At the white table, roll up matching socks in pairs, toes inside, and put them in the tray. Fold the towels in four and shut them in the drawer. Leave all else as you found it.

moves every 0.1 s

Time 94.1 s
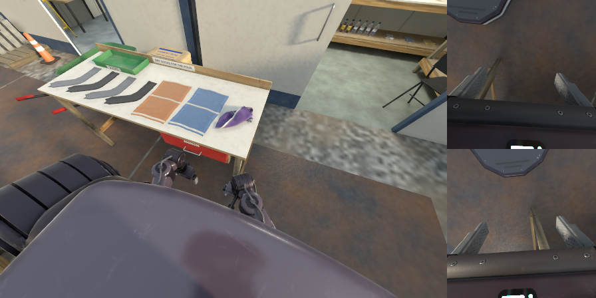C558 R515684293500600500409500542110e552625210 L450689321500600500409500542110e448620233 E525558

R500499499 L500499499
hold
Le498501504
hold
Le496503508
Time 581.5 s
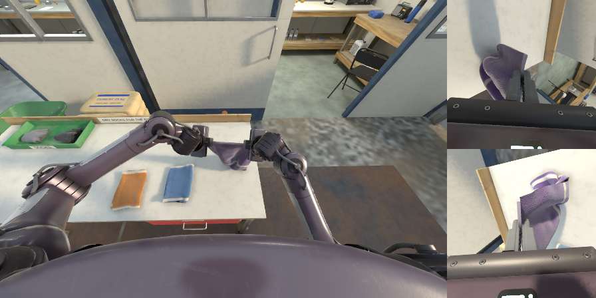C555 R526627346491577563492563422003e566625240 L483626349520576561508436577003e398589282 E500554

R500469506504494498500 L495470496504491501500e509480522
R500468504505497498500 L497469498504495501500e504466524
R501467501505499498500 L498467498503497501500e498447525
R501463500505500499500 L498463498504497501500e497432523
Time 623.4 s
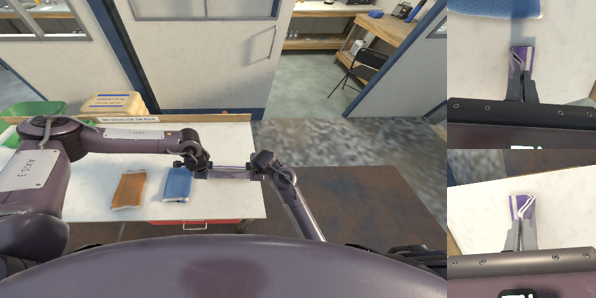C555 R533660329502593536496536407005e568625231 L477660332502593536505464593004e408564300 E500554

R499521477506500500500 L499520476506500499500e498509496
R499521476506500500500 L499521476506500500500e499513496
R499520476505500500500 L499521477506500500500e499514496
R498520477505500500500 L499520477506500500500
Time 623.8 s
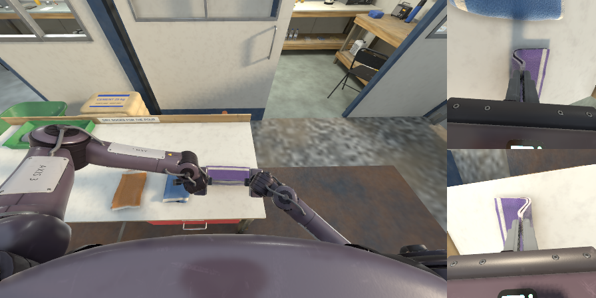C555 R532670319502590544495544410005e592616230 L476670322502590544504456590004e407570298 E500554

R498520478506499500500 L499519477506500500500
R499519479506499500500 L499518479506501499500
R499518478505500500500 L499518480506501499500
R498518478505500500500 L499517480506500500500
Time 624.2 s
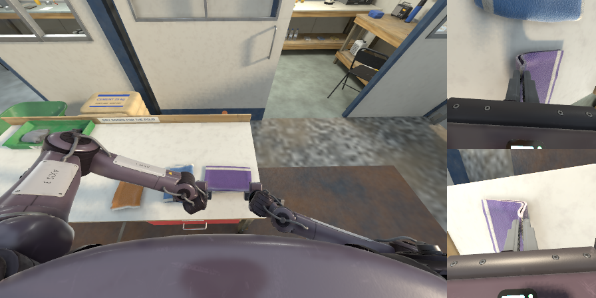C555 R532679310502586551496551414005e605605241 L476679313503586551505449586004e408575297 E500554

R499518479506500499500 L499517480506500500500
R499518479506500499500 L499517480506500499500
R499517480505500500500 L499516481506500499500
R499516481505501500500 L499515482506500500500
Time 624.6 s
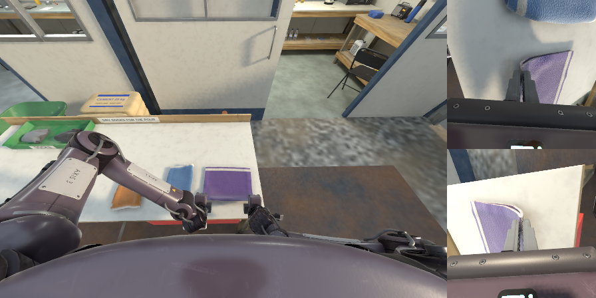C555 R531686302502581558496558419005e604606245 L475686305503581558504442581004e416578300 E500554

R499513484505501499500 L499513484505500500500
R499509488504500500500 L499509488503500500500
R499506492502500500500 L499505493502500500500
hold
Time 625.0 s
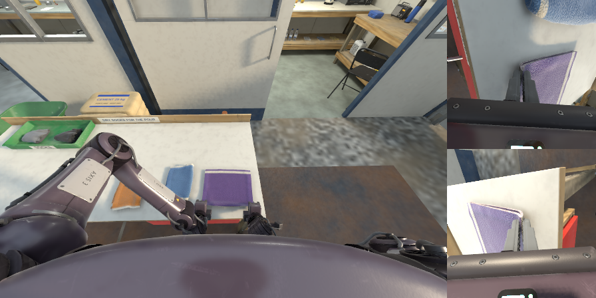C555 R531690298503579562496562421005e601608245 L475690300503579562504438579004e423581301 E500554

R499500498 L499501498
hold
R500499499
R500499499501500500500
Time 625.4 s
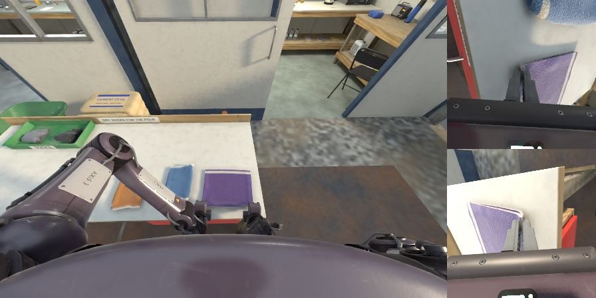C555 R531690298503579562496562421005e601609244 L475690300503579561504438579004e423581301 E500554

R500499499501500500517 L500499499501500500518
hold
L500499500500500500500
hold
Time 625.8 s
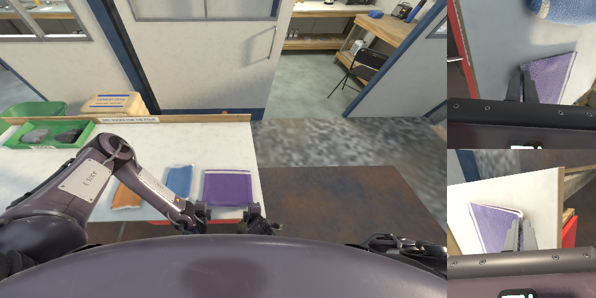C555 R531690298503578562496562422009e601609244 L475690301503579561504438579010e423581301 E500554

hold
hold
hold
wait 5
R499498497499500500500 L500499496
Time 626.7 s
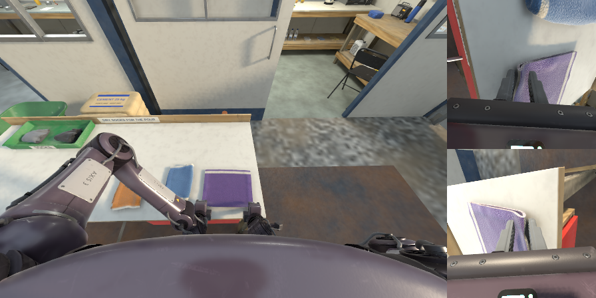C555 R531690298503578562496562422022e601609244 L475690300503579562504438579022e423581301 E500554

R499496494 L500497493499500500500
R499493490498500500500 L499493490498500500500
R498489488496500500500 L499490489497500500500
R498484491494500500500 L500485491494499500500
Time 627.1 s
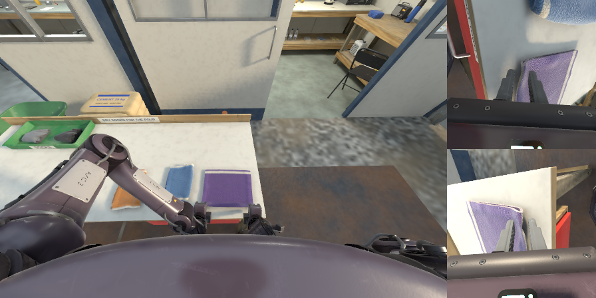C555 R530687294503581558496558419022e602608244 L475687296503581558504442581022e420581300 E500554

R498480497492500500500 L500480495492499500500
R498478504490502502500 L500478501491498499500e460503478
R498479509490504503500 L501480504491497498500e464509473
R498485513492506504500 L502485505492494496500e472513474
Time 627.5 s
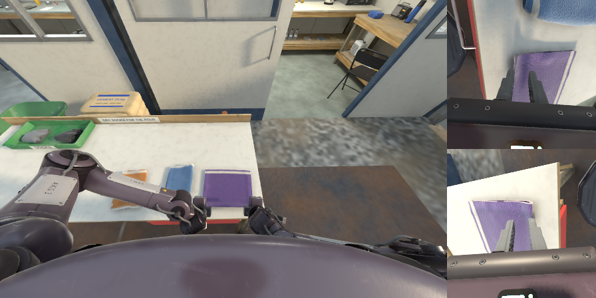C555 R530678297502589546491546412022e607604242 L476678297503588547499453589022e403583290 E500554

R498491516493509506500e492511469 L503491503493491494500
R498494518493511507500 L504495502494489492500
R500496521493512507500 L505497502494488491500
R500498521493513507500 L505497502493488492500
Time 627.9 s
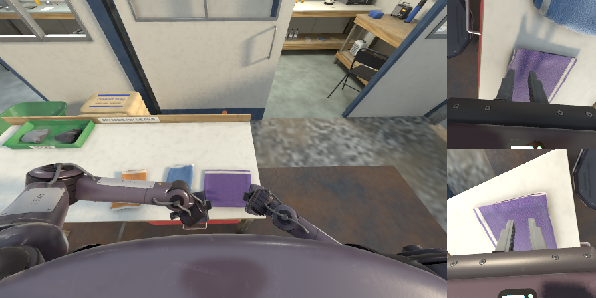C555 R529676306499593536471534411022e597612226 L477676299506592538479464591022e397587283 E500554

R500497522494514506500 L505498502493488492500
R500497523494513506500 L505498502494487491500
R499497523494513507500 L506497503494487491500
R498497521494513507500 L506497502494488492500
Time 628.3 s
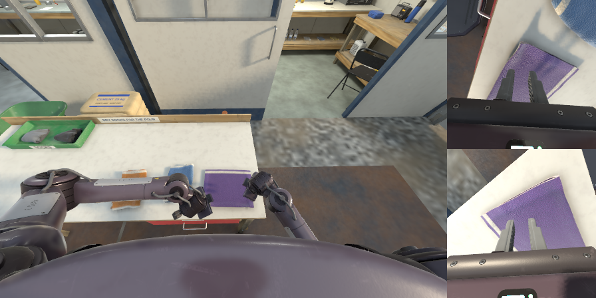C555 R529675315496596527450521416022e573622219 L480675300512595530458477588022e396590280 E500554

R498496521494513507500 L506497502494488492500
R498496522494513507500 L506497501493488491500
R498497522494513507500 L506497502494488491500
R497497520495513507500 L507497502495487492500
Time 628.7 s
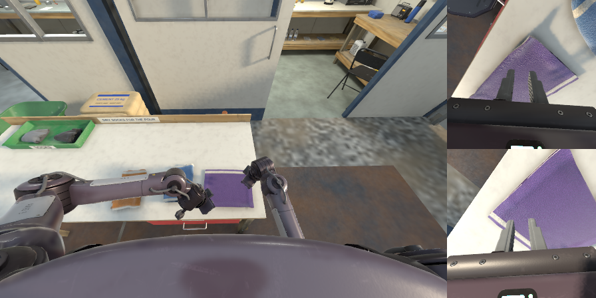C555 R528674325490598518433507426022e553625225 L483674301519595524440492580022e394590277 E500554

R495497519495514506500 L508498501495487493500e502501500
R492499516496515504500 L510499501497486495500
R488501514498515502500 L512501502499485497500
R485502512499515500500 L514502501500484499500
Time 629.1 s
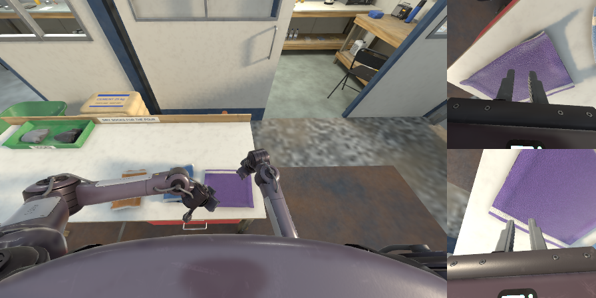C555 R523674332488598516418499443022e548626234 L487674302520595525423500564022e396593277 E500554

R485502511500516500500 L514502500500484500500
R484502510500517500500 L514503500501484500500
R483503509500516500500 L514503500501484500500
R483503510500516500500 L513503500501484500500
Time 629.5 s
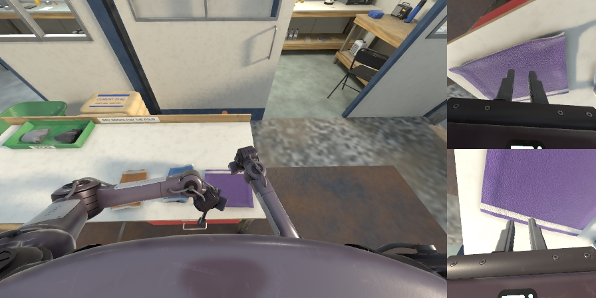C555 R516676337493598518406499465022e551626241 L493676302514595529410500543022e404600277 E500554

R484503510499516500500 L513503501501484499500
R484502510499516500500 L514503500501484499500e522515498
R483502509500516500500 L514503499501484500500e525516497
R483502509500516499500 L513503500501484500500
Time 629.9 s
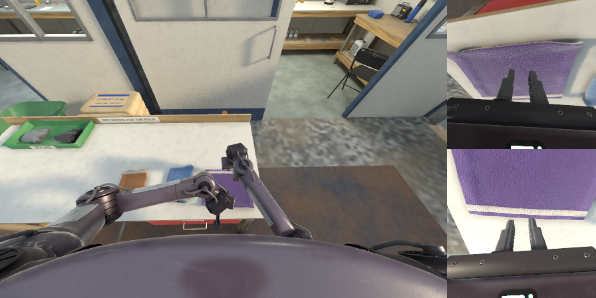C555 R509677342498598518401500490022e549624249 L499677303507594533402500520022e414607276 E500554

R485502508499514500500 L511503500501485500500
R489502506500511500500 L509502499500489500500
R493501503500507500500 L506501499500493500500
R496499501500503500500
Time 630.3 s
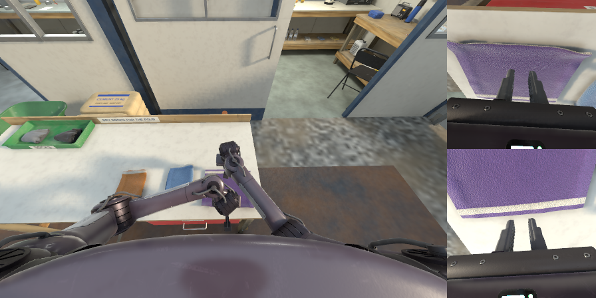C555 R504678345501599517400500505022e546622255 L502678303502594534400500505022e422613271 E500554

L501499499
hold
hold
R502506498500500500530 L502505499500500500530
R503512497 L503512499
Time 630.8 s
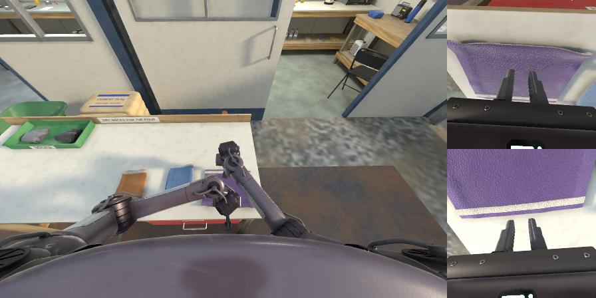C555 R504679345501599517400500505022e546622256 L502679303502594534400500505022e422613272 E500554

R504518496 L503518499
R505521496 L503521499501500500500
R504520496 L503518499
R501514497 L502513499e503494510
